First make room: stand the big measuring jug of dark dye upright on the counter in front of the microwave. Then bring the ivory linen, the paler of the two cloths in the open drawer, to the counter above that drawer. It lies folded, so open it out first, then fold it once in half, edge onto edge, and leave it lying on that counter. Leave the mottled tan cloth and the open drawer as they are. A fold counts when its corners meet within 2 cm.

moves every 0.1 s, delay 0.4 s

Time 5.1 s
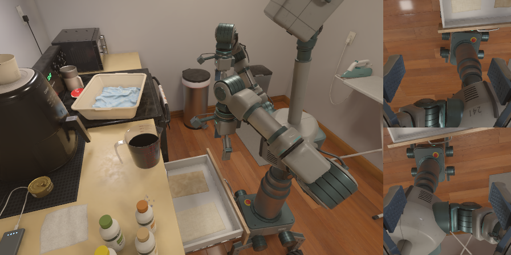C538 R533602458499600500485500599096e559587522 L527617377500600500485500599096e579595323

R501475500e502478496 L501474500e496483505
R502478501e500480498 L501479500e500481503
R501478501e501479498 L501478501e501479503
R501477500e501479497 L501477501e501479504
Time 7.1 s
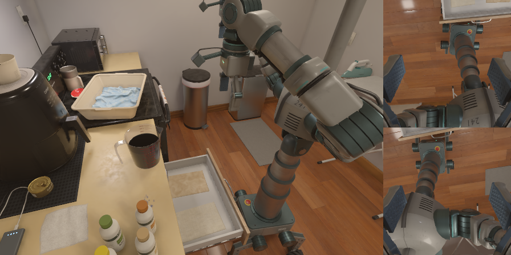C538 R533555457499600500485500599096e565540519 L527570377500600500485500599096e578554327

R501494500 L501494500
L501497500
hold
hold
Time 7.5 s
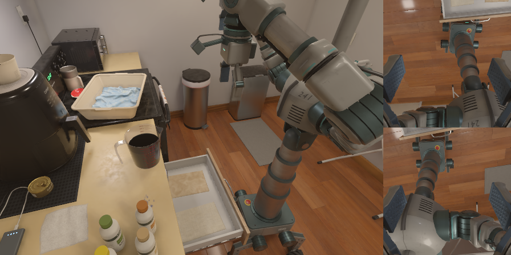C538 R533549457499600500485500599096e565533520 L527564377500600500485500599096e578547327

hold
hold
B500499504
B501497512
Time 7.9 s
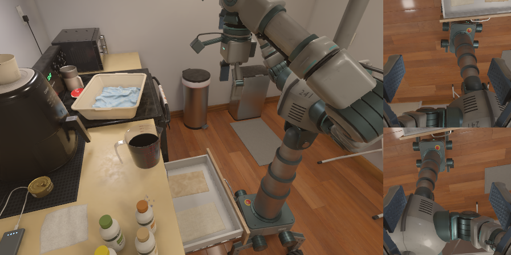C538 R533548457499600500485500599096e565533520 L527564377500600500485500599096e578547327

B503495522
R501499501 B504492532
B505490542
B506488551
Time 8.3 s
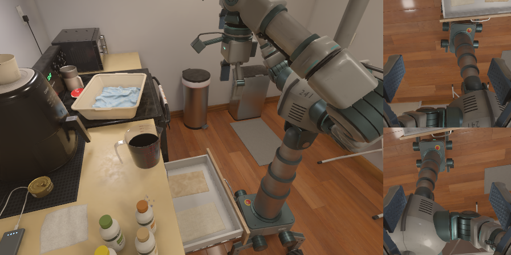C538 R533548456499600500483500599096e563533519 L528564375500600500484500599096e579547326

B507486558
B508484565
B509483571
B509483574
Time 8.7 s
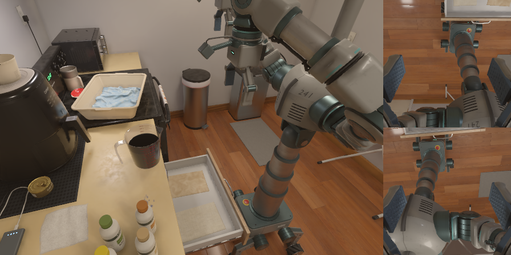C538 R527548448499600500471500596096e550533515 L533564367500600500472500596096e590547325

B510482578
B510481579
B510481580
B510482579
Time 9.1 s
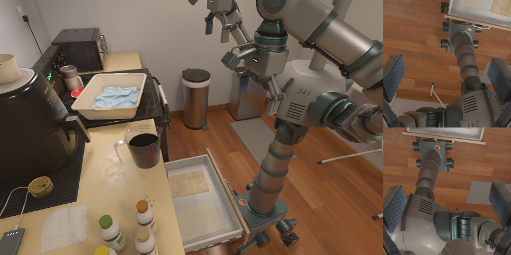C538 R521548434500600500452500588096e529533504 L543564356500600500452500588096e608547327

B510482576
B509483573
B508484568
B507486561
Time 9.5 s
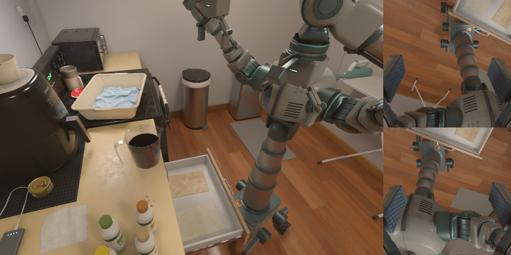C538 R517548416500600500432500574096e509533486 L557564346500600500433500574096e628547333

B507487554
B506489546
B504491537
B503493527
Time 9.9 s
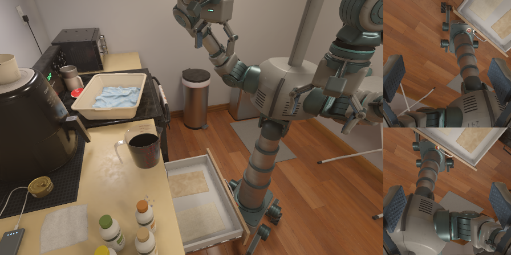C538 R518548401500600499419500558096e495533467 L572564340500600500419500558096e644547342

R502498502500500500500 B502496517
B501498508
hold
R503499500
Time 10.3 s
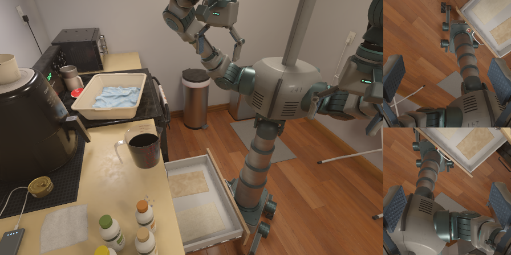C538 R520548392500600499412500548096e490533455 L580564338500600500413500548096e651547348

hold
hold
L501499501
hold
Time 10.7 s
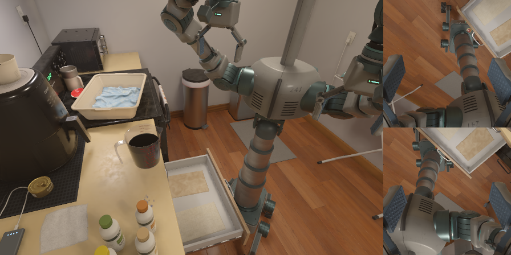C538 R520548391500600500412500547096e489533453 L581564338500600500412500547096e652547349

hold
R494504502500508500500
R485511503500517500500
R475518505500527501500
R468522505499534501500e487508518
R466524506499537501500e487508519
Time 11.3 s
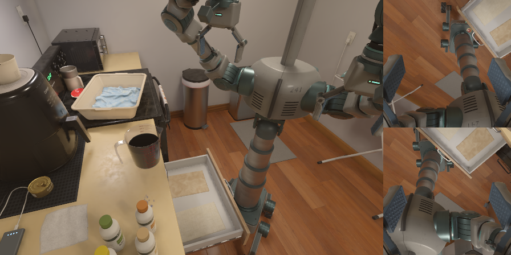C538 R520549391500600500412500548096e488533454 L581564338500600500412500547096e652547349

R466525506500537501500e487509516
R466525505500538501500e488510515
R466524505499538501500e490510513
R467524505500537502500e491509511
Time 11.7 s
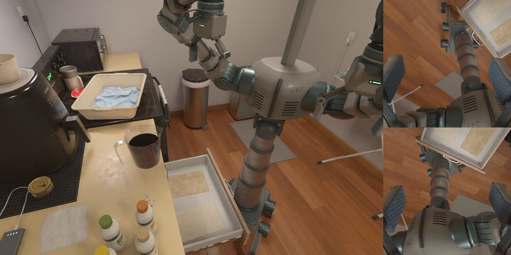C538 R508558392499600499441500581096e482537461 L581564338500600500412500547096e652547349

R467524505500537502500e491509509
R468524505500537503500e487514505
R468525505501537503500e486517503
R467525505501537502500e487517502
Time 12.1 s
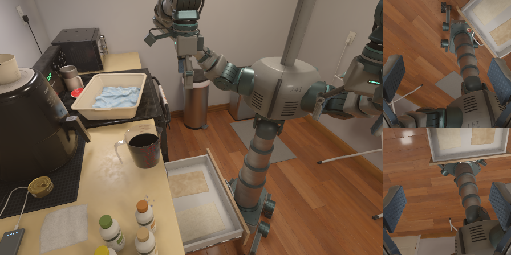C538 R493569394498600500494500600096e477541468 L581564338500600500412500547096e652547349

R467525505501537502500e487518501
R467524505502537503500
R468524506503538503500
R469524505503538502500e491514495
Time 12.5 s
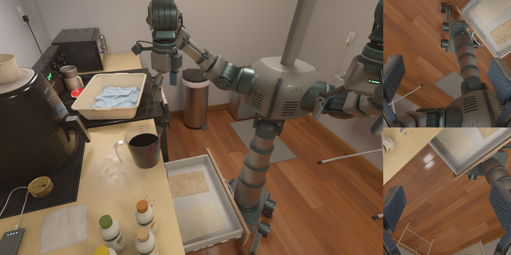C538 R478581395496600503549499587096e472548471 L581564338500600500412500547096e652547349

R469524505503537502500e490517494
R467525505503537502500e493513493
R468525505503537502500e494511492
R469524505503537501500e492516490
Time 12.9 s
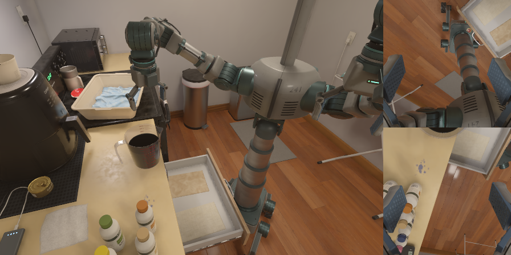C538 R463592397497600509588499547096e468554471 L581564338500600500412500547096e652547349

R469524505503537500500e492517488
R469524504504536499500e493518486
R469523504504536498500e493519484
R470523504504536498500
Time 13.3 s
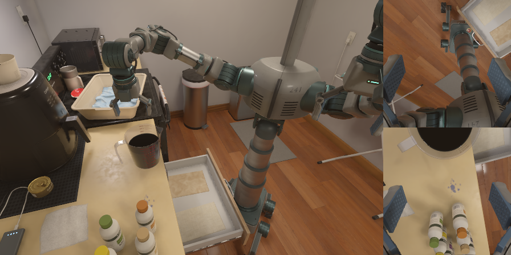C538 R448604398502599514600499491096e464561468 L581564338500600500412500547096e652547349

R471523504504536499500
R477518503503529500500
R484512502501520500500e497514488
R493505501500511500500e497512492
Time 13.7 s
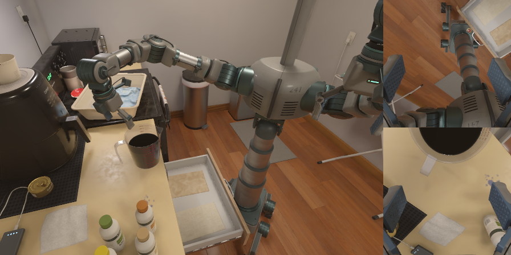C538 R433615400515598516580498439096e461568462 L581564338500600500412500547096e652547349

hold
hold
hold
hold
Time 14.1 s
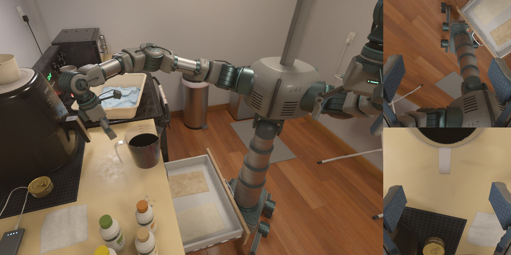C538 R423623401523597513550500414096e460574458 L581564338500600500412500547096e652547349

hold
hold
R504496501
hold
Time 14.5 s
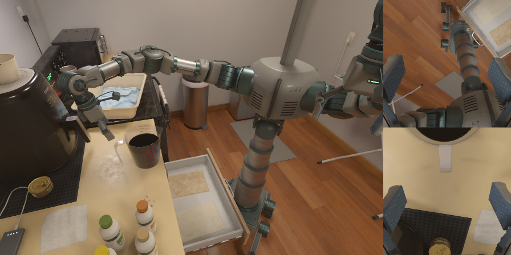C538 R423623401523597513549500413096e460574458 L581564338500600500412500547096e652547349

hold
hold
hold
R504508502502500497487
R507518505503500494461
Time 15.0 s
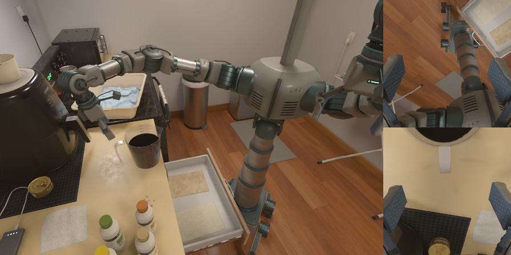C538 R424623401522597512549500413096e460574459 L581564338500600500412500547096e652547349

R509529507505501492500
R511536508506501490460
R511536507505501491470
R510533507504500493486
R510526506
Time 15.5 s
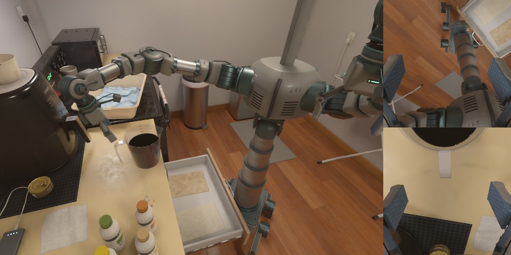C538 R425629402528595516549500413080e459578457 L581564338500600500412500547096e652547349

R510520505
R508511505
R507504504
R505500502
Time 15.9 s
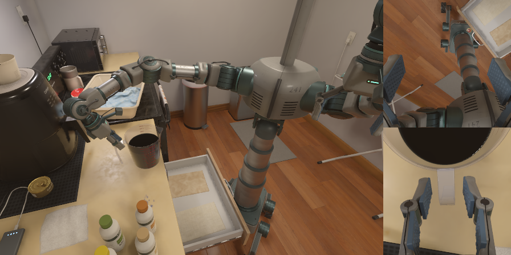C538 R429645405540589523549501413037e458586455 L581564338500600500412500547096e652547349

hold
hold
R502498501500501500463
hold
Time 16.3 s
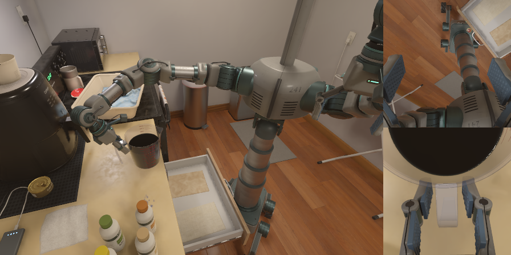C538 R431650406540589522549500413037e457586458 L581564338500600500412500547096e652547349

R503498501
hold
hold
hold
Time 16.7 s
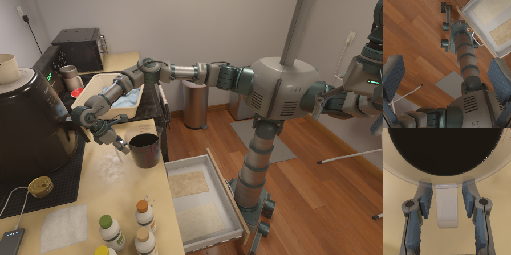C538 R431650406540589522548500412029e457587458 L581564338500600500412500547096e652547349

R503491501
R503484501500500499500
R503477501501500498500
R505473502502500495500
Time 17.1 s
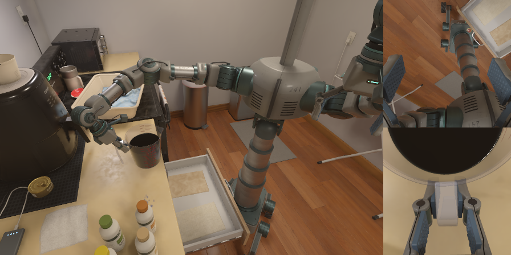C538 R431650406540589522548500412018e457586458 L581564338500600500412500547096e652547349

R504470501
R504472500502500495500e504494484
R504482501e503496485
R503491502e502501486
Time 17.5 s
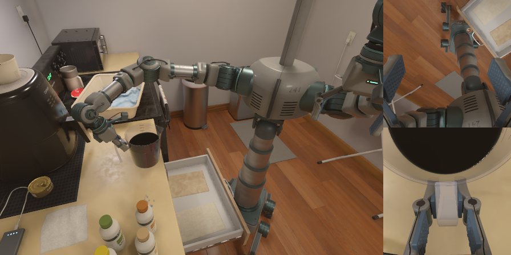C538 R431646406538590521548500412018e457584461 L580564338500600500412500547096e653547349

Re501503485
R503494502503500495500
R504494502504500494500
hold
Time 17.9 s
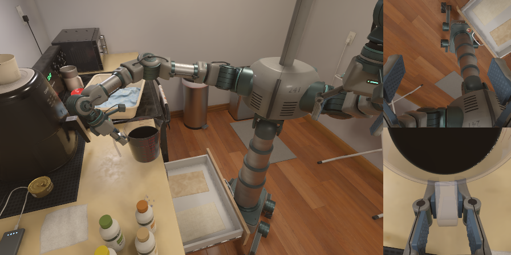C538 R432639406540589521548499412018e458581460 L581564338500600500412500547096e653547349

R504493501503500496500
hold
hold
R503494502502500496500
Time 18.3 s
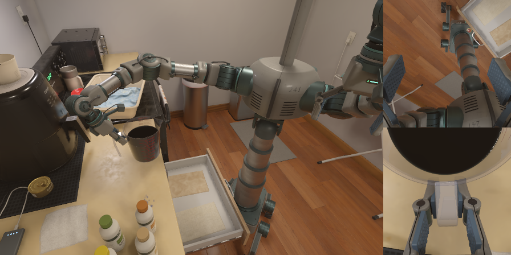C538 R431639406542588523548500412018e458582458 L581564338500600500412500547096e653547349

hold
R505494502503499496500
R509493503503497496500
R515492503502493495500
